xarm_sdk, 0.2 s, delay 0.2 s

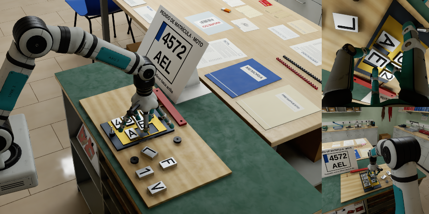R 592 48 923, 0 0 -100, 24 97 0, 52, tips 0 -36 146, 94 -31 143, 21 31 147, -18 24 145, -100 -33 140. Base. Camera 199 -1145 1990, 28 73 -62, 94 -35 1
arm.set_servo_cartesian([592.3, 47.9, 922.9, -179.9, -0.1, 166.2])
arm.set_gripper_position(281)
arm.move_thumb(0.0, -35.6, 146.2)
arm.move_index(93.8, -30.6, 143.5)
arm.move_middle(20.9, 30.8, 146.6)
arm.move_ring(-17.6, 23.8, 144.8)
arm.move_little(-100.4, -32.9, 139.6)
base.move(0.0, 0.0, 0.0)

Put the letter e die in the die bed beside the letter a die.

arm.set_servo_cartesian([589.5, 51.8, 915.8, -180.1, -0.2, 169.9])
arm.set_gripper_position(202)
arm.move_thumb(0.0, -29.6, 144.2)
arm.move_index(93.6, -30.4, 143.6)
arm.move_middle(18.9, 22.8, 144.6)
arm.move_ring(-17.6, 23.7, 144.9)
arm.move_little(-100.3, -32.9, 139.7)
base.move(0.1, 0.1, 0.0)
